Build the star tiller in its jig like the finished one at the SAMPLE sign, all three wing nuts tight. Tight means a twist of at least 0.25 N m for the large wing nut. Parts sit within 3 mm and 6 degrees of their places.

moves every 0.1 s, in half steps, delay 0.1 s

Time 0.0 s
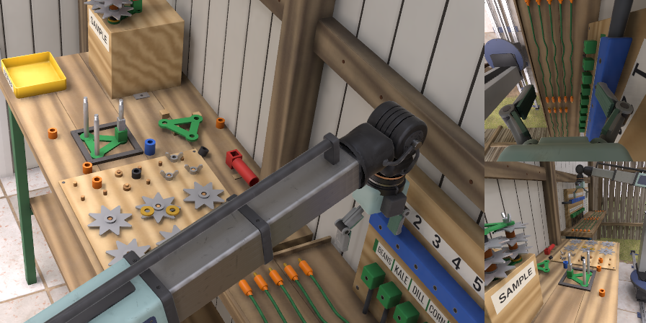C538 R575729498500600500589500546096e556678483

hold
R491502504500504500500
R477506508500510500500
R455512516500522500500
R432518524500534500500
R415524531500544500500
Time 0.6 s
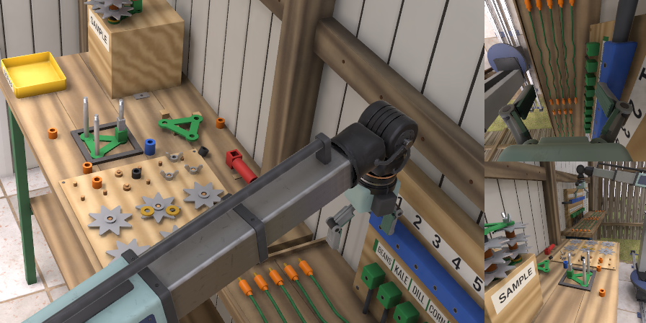C538 R570730500500600500592500539096e553679484

R404526534500548500500
R400528536500548500500
R400526536500548500500
R400528536500550500500
R402528537502550501500
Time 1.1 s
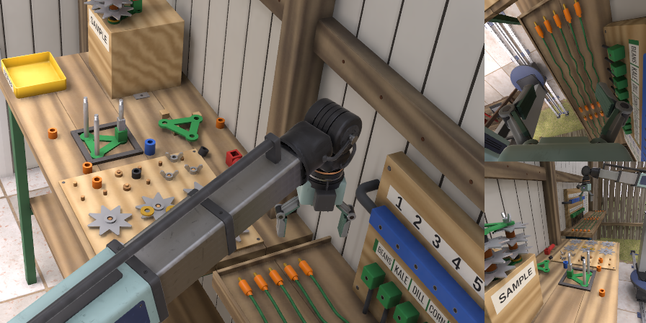C538 R550736507500600500600500505096e535684489

R400528536502550501500
R400526536502550501500
R401526534500550500500
R401526534500550500500
R403528535500548500500
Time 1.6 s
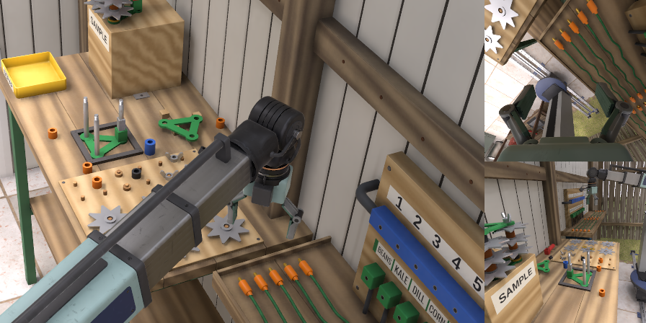C538 R529742514501600500595499469096e516689494

R400528536501548503500
R400528536501548503500
R400526536502550501500
R400526536500550500500
R400526536500550500500
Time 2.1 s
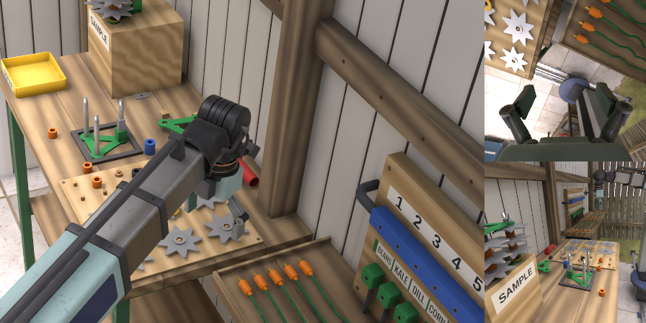C538 R508747522500600500578500438096e498694500

R403526535500550500500
R403526535502550501500
R415524531502542501500
R432520524501534503500
R457512515501522503500
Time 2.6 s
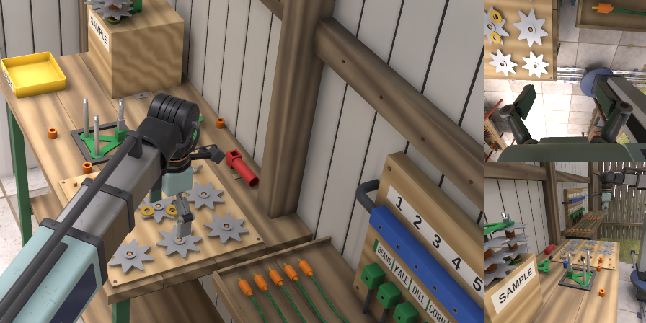C538 R488753529501600500553500415096e480699506

hold
R492502502500504500500
R497500501
hold
hold
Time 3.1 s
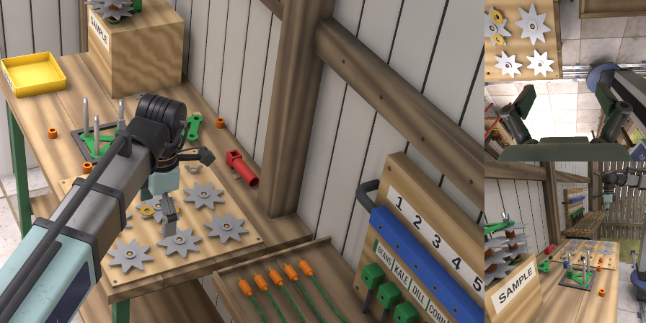C538 R484754530500600500546500411096e475700507

B501500500
B507500500
B517500500
B530500500
B541500500
B551500500
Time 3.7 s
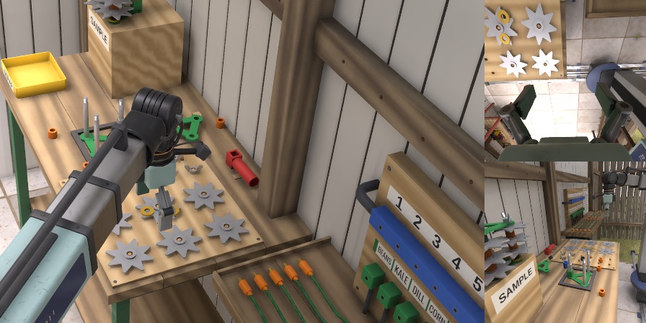C538 R481754536500600500546500411096e473700513

B558500500
B563501500
B566501501
B567500501
B566500500
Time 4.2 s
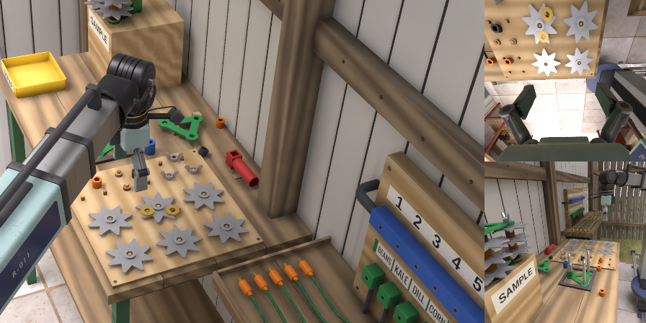C538 R467754563500600500546500411096e458700540

B562500500
B556500500
B548500500
B539500500
B528500500
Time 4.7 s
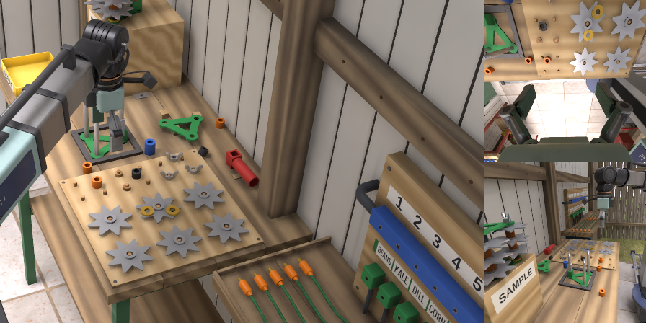C538 R452754592500600500546500411096e444700569

B516500500
hold
hold
hold
hold
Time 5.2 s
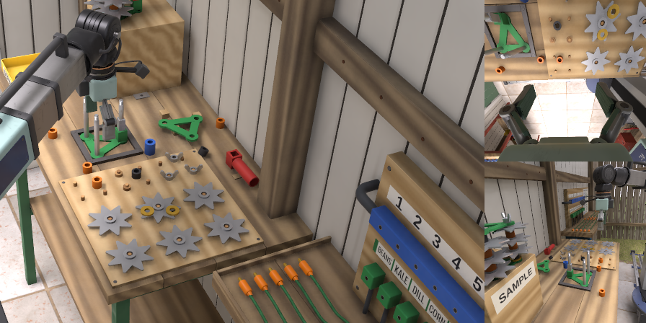C538 R449754599500600500546500411096e440700576

hold
R507508495500498500460
R517520489500498500460
R533542477500496500460
R550562468500494500500
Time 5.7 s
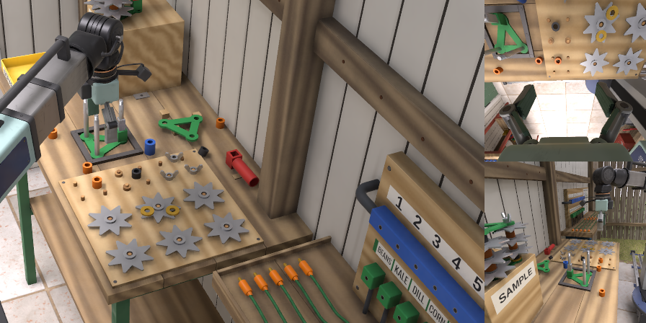C538 R451756598500600500547500412091e441701575

R562578459500492500460
R569584454500490500500
R570588452500490500500
R570588452500490500500
R569584454500490500500
